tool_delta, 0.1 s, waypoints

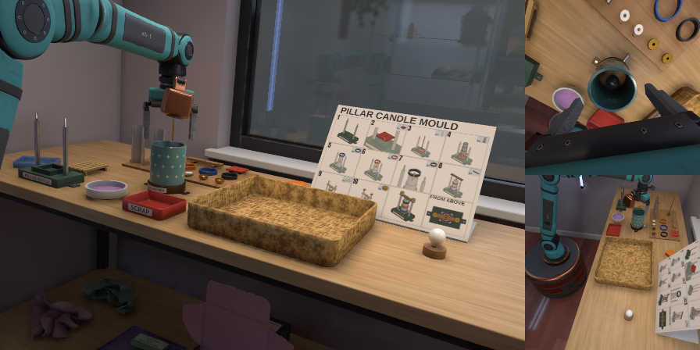R -231 225 1261, 0 100 -1, 92 1 40, 110. Camera 377, 2 24 97, 100 -9 0

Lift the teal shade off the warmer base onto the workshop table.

R500500542
